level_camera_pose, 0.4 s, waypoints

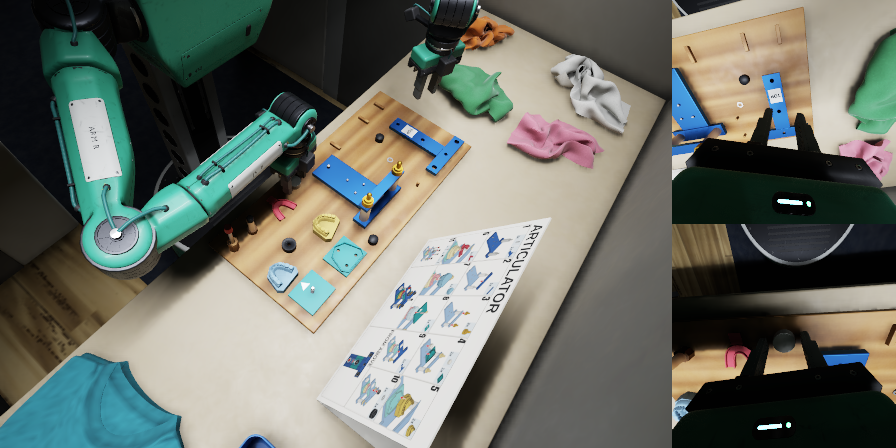R -40 787 559, 0 100 -1, 53 1 85, 48. L 258 661 746, 1 100 1, 87 -1 50, 33. Base. Camera 1612, 6 87 49, 100 -7 0
R490697390500600499553501585048 L565665436501600501587499550033 B500500500

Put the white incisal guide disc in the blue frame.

R490697390500600499553501585021
